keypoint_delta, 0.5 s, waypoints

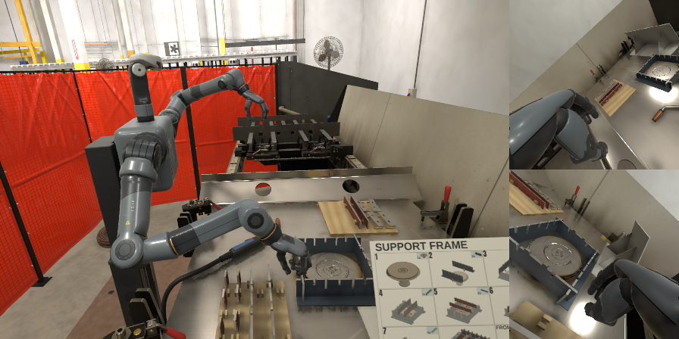R 85 563 685, 2 100 -1, 100 -2 0, 13, tips 17 32 123, 25 61 124, 6 61 124, -13 40 67. L -3 228 1389, 0 100 -1, -98 0 22, 45, tips 17 -16 123, 26 -78 125, 6 -77 125, -15 -78 121. Base. Camera 714, -2 34 94, 100 5 0

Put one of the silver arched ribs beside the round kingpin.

R426518460489499500498501500t500500500i500500500m500499500r500500500 L500500500500500500500500500t500500500i500499500m500500500r500500500 B500500500
